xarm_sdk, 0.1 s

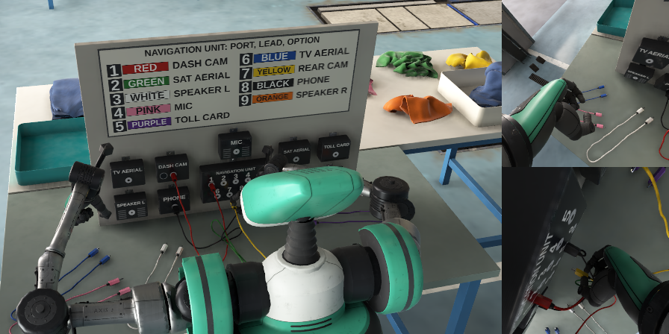R 619 7 84, 23 84 -48, 3 -50 -86, 1, tips 18 35 107, 18 57 109, 7 45 63, -10 43 55, -22 42 50. L 459 397 247, 11 -41 -91, -61 -74 26, 12, tips 17 -28 107, 17 -66 108, 6 -44 75, -10 -40 66, -22 -39 59. Base. Camera -828 367 1272, 79 -23 -57, -25 -97 3
right.set_servo_cartesian([618.7, 7.1, 84.0, -119.3, -8.2, -10.8])
right.set_gripper_position(8)
right.move_thumb(17.9, 34.8, 106.8)
right.move_index(18.4, 56.7, 109.2)
right.move_middle(6.7, 44.8, 63.0)
right.move_ring(-9.8, 43.4, 55.3)
right.move_little(-21.8, 41.7, 50.5)
left.set_servo_cartesian([459.0, 396.5, 247.1, 164.0, -19.3, -34.1])
left.set_gripper_position(105)
left.move_thumb(17.5, -27.9, 106.6)
left.move_index(17.4, -66.0, 107.5)
left.move_middle(6.3, -43.6, 74.7)
left.move_ring(-10.1, -40.5, 66.2)
left.move_little(-21.6, -38.9, 59.4)
base.move(0.0, 0.0, 0.0)

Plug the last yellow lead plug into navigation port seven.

right.set_servo_cartesian([632.9, 8.0, 83.6, -119.2, -8.6, -10.7])
right.set_gripper_position(0)
right.move_thumb(20.4, 56.3, 92.6)
right.move_index(23.3, 35.6, 93.1)
right.move_middle(6.7, 44.7, 63.0)
right.move_ring(-9.9, 43.6, 54.9)
right.move_little(-21.1, 40.8, 51.1)
left.set_servo_cartesian([459.3, 396.7, 246.9, 164.0, -19.3, -34.1])
left.set_gripper_position(103)
left.move_thumb(17.4, -27.5, 106.5)
left.move_index(16.8, -66.7, 107.3)
left.move_middle(6.2, -43.3, 75.1)
left.move_ring(-10.1, -40.5, 66.0)
left.move_little(-21.3, -39.4, 58.9)
base.move(-0.1, 0.0, 0.0)
